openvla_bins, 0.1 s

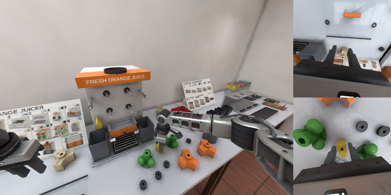R 87 283 566, 1 90 43, -33 40 -85, 38. L -368 237 317, -2 83 55, -97 12 -21, 36. Base. Camera 543, 0 -91 -42

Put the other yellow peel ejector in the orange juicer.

128 129 128 128 128 128 88 128 128 128 128 128 128 83 128 128 128
